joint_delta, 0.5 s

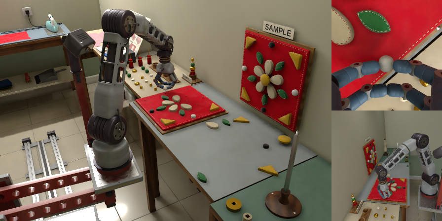R joints -40 17 107 0 57 -102, 702 315 47, 0 -1 -100, -78 62 0, 18, tips 18 -17 131, 18 16 131, -18 6 126, -18 -7 126. Torso joints 199. Base. Camera 206 -1093 756, 28 82 -50, 93 -35 -5

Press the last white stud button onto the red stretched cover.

R499504504504491499485t500509495i500486493m500498499r500502499
